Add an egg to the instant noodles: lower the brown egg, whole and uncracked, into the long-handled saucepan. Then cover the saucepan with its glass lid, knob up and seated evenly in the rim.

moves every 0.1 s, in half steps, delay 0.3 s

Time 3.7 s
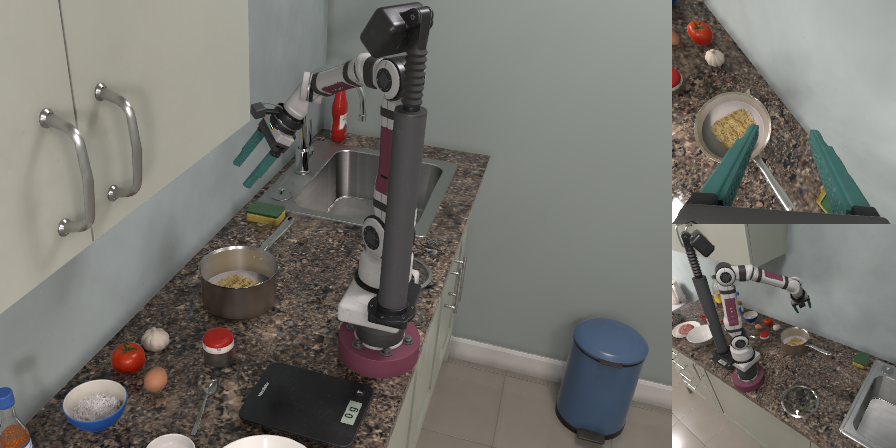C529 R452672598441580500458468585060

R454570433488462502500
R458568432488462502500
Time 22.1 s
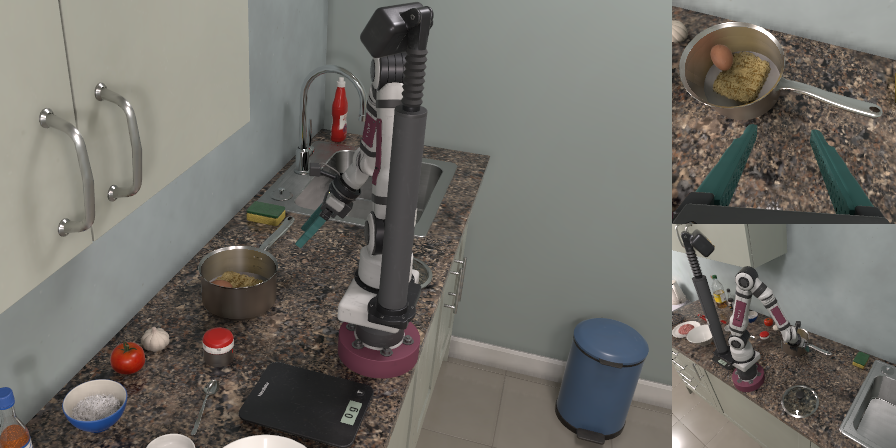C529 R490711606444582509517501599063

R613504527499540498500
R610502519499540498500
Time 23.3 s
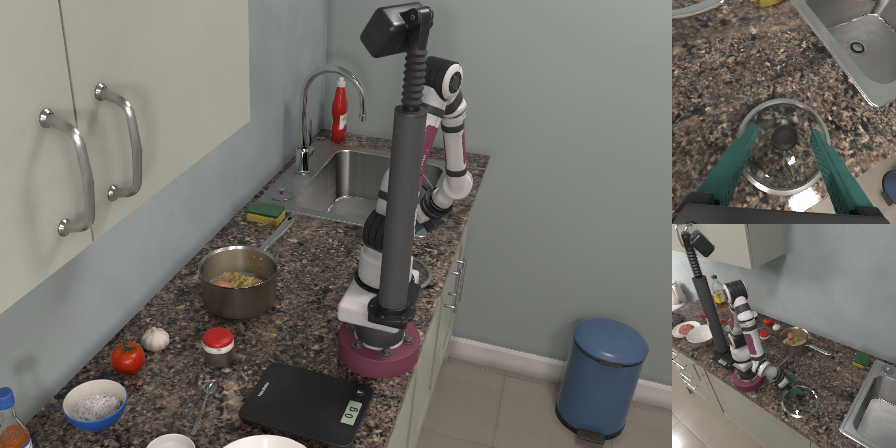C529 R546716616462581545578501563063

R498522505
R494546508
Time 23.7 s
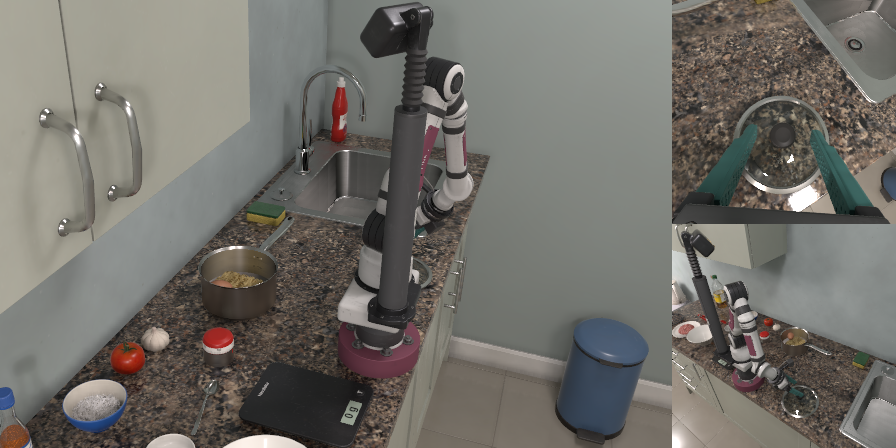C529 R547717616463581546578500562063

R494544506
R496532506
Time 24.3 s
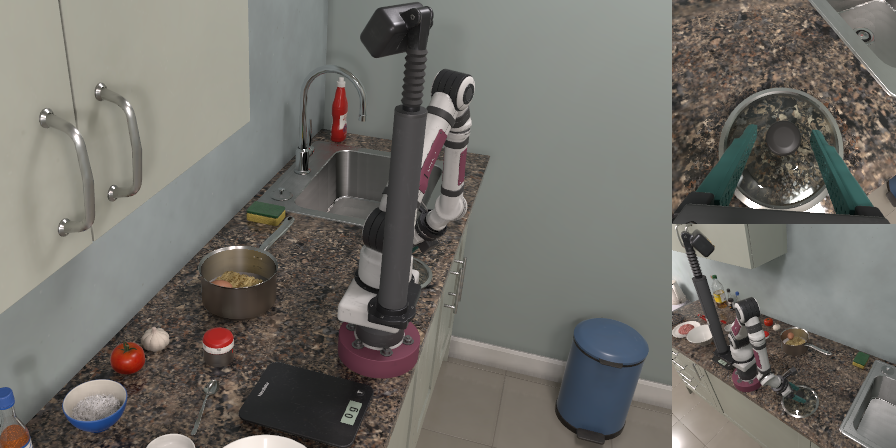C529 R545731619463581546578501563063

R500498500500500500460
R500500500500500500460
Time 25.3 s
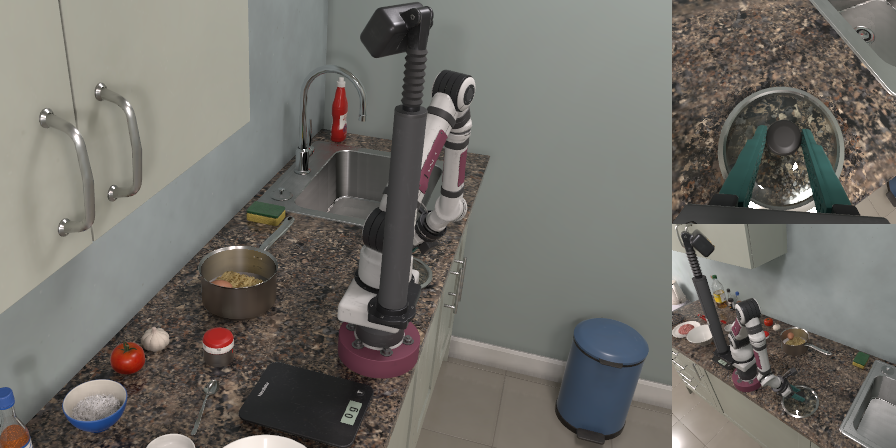C529 R545731619463581546578500562040

hold
R492474501502498499500
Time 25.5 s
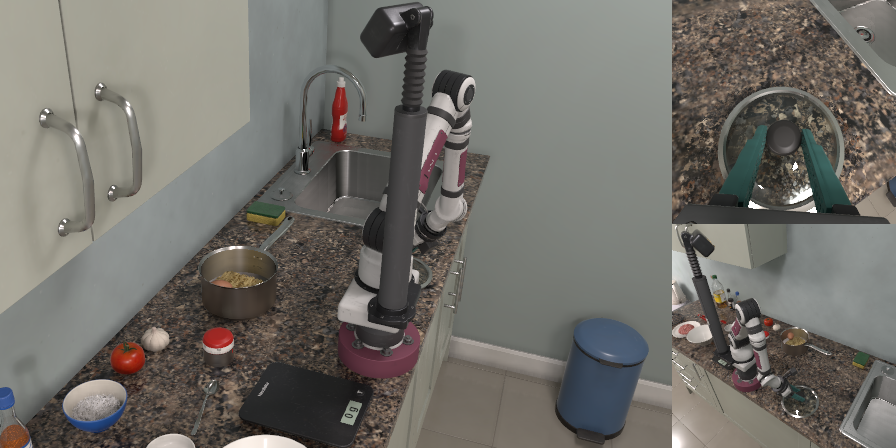C529 R545731619463581546578501563040

R481448500502494499500
R456432502500486500500
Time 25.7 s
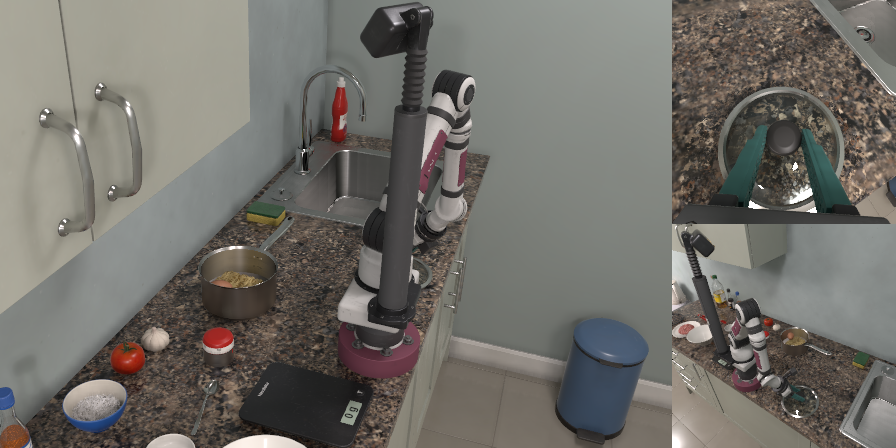C529 R545731619463581546578501563040

R432430504500478500500
R412436503501472502500
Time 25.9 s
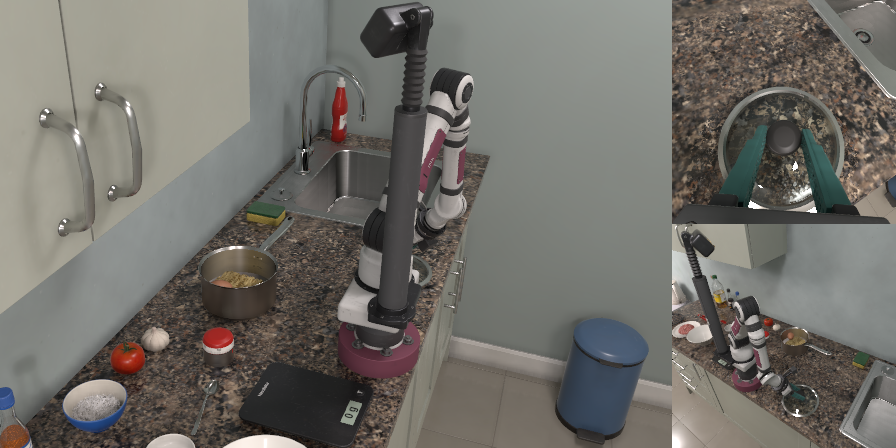C529 R545730619463581546578500563040

R401446500501470502500
R395454496501468502500
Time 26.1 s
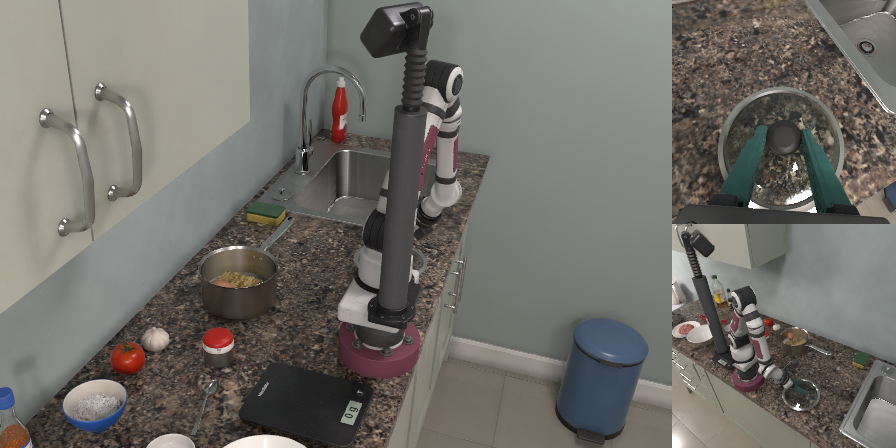C529 R539721619461581543574500567040

R396456491501468502500
R397458485501470504500
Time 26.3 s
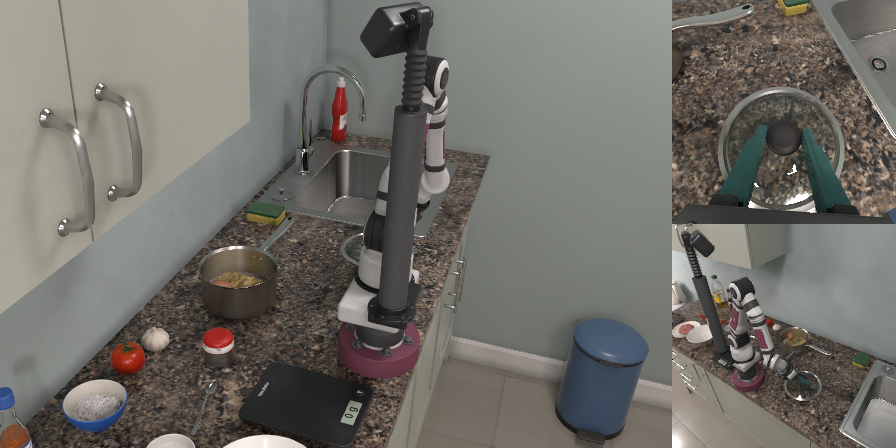C529 R532716619458582540569500573040

R395460479501472504500
R397462472501472504500
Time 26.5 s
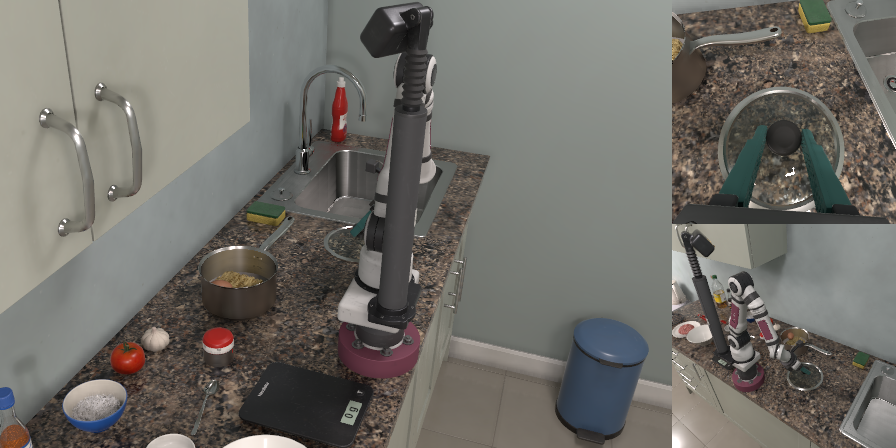C529 R519711618453582534558500581040

R398466467501474502500
R400472460501474502500
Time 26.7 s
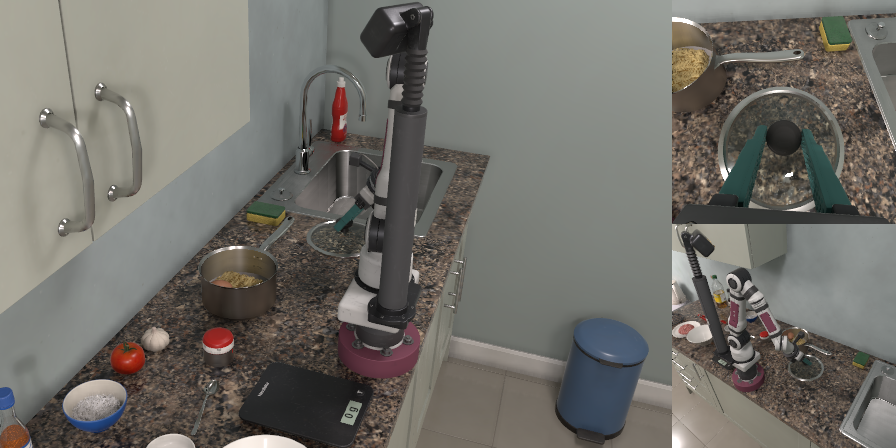C529 R508707617450582529550500587040

R400478454499476503500
R401484447499478503500
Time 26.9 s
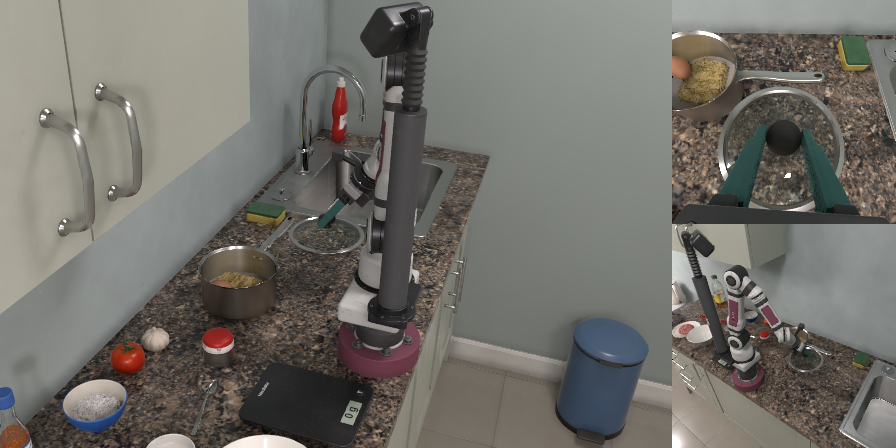C529 R498703614447581524541500591040

R403490445499478503500
R403494440499478504500
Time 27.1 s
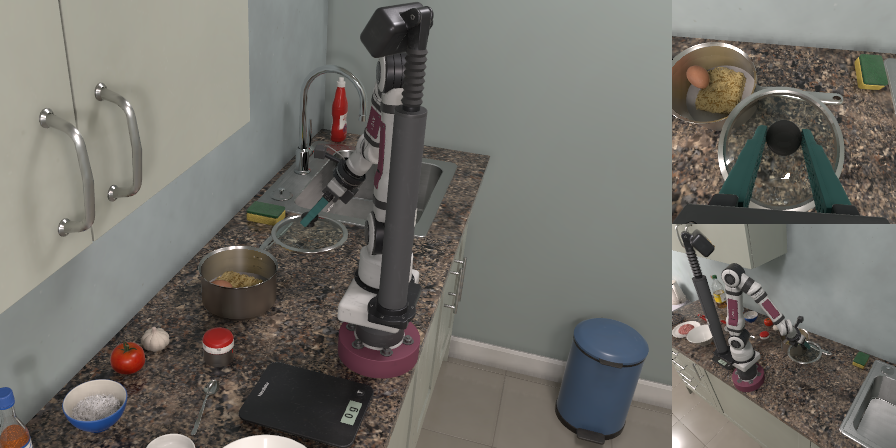C529 R490702611446582521535499593040

R407498439499480504500
R413500439499482503500
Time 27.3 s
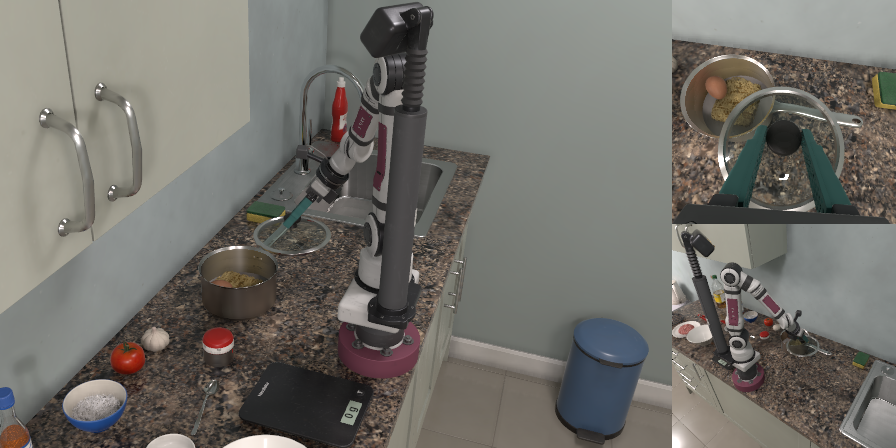C529 R478700604444582516527500596040

R421502443498482501500
R436502454499486503500
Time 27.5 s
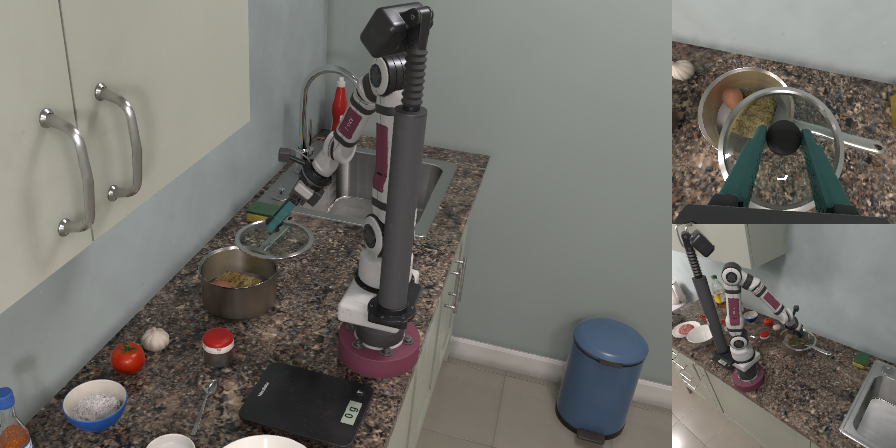C529 R470700600443581512521500598040

R452500466501490502500
R475500481
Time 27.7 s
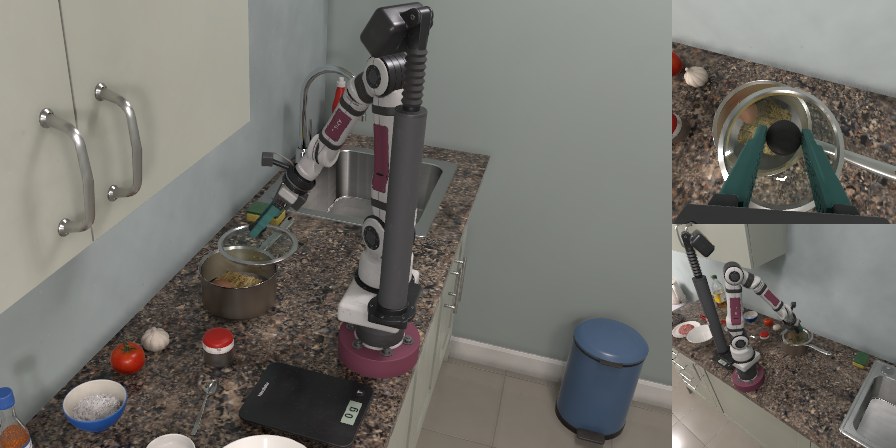C529 R460700592442581508513500599040

R489498493
hold
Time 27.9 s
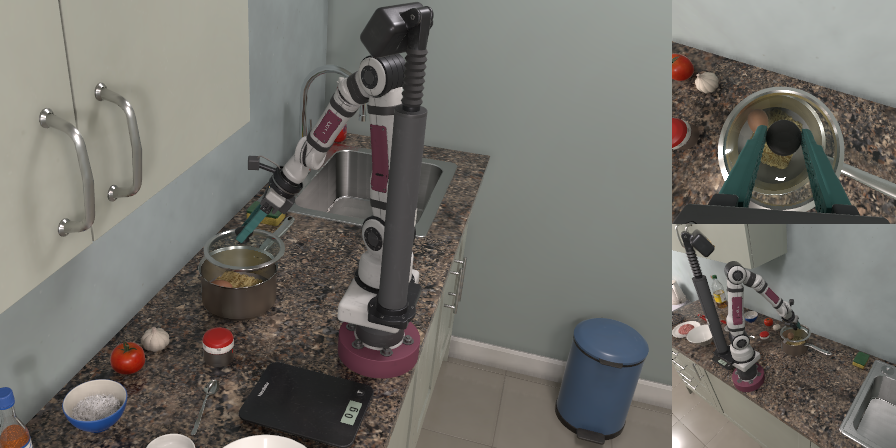C529 R453701588442581505509500600040

R500498500
R500500500
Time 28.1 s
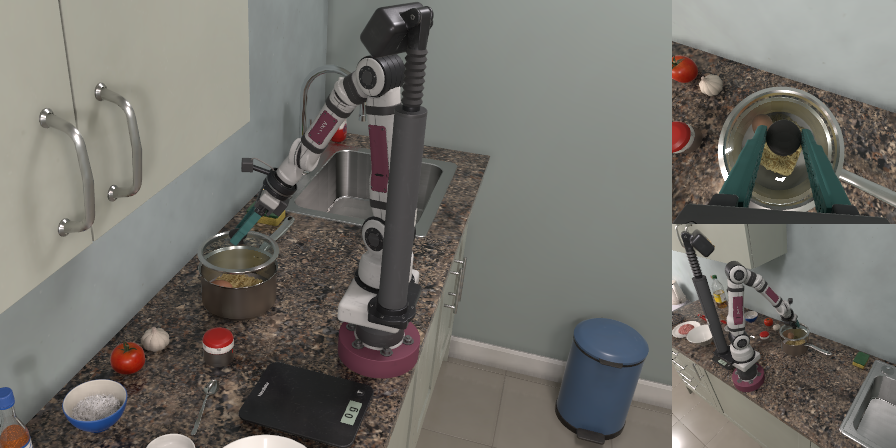C529 R451701586442581505508500600040

R500510500
R500520500
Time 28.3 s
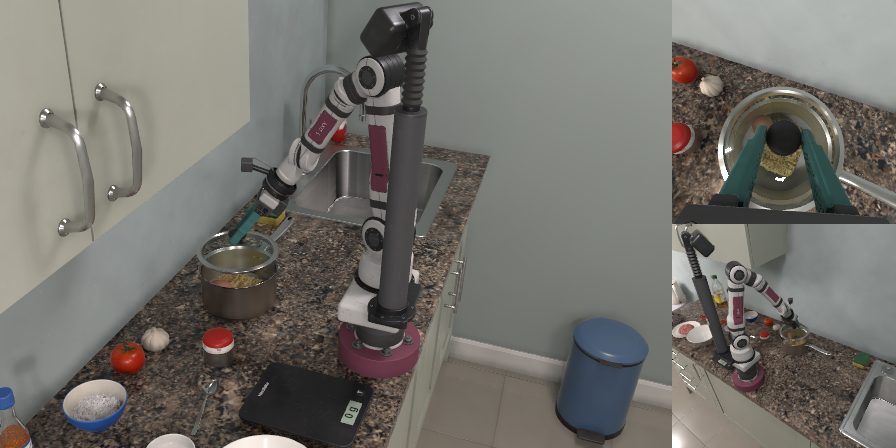C529 R451701586442581505508500600040

R502526499
R502526499
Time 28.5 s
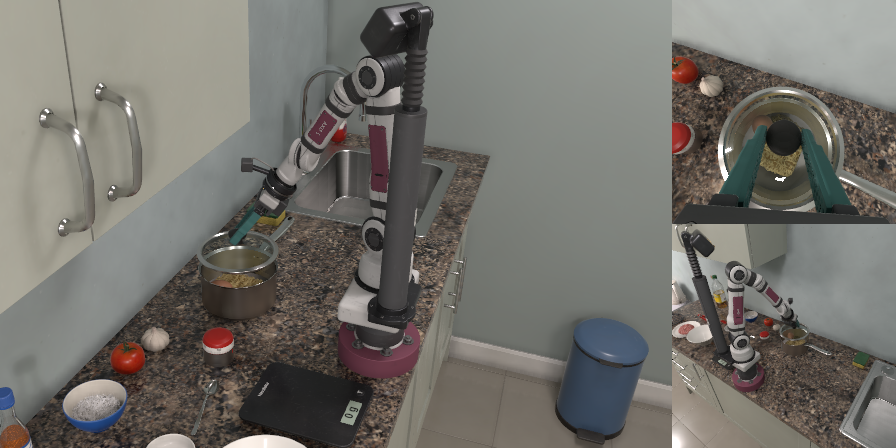C529 R451701586441581505508500600040

R502522499
R502518499
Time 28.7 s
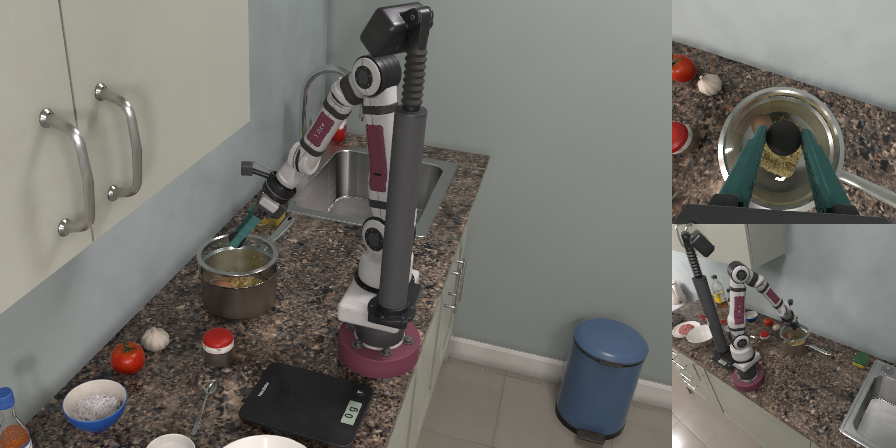C529 R451703586441581505508500600040

R502516499
R500512500
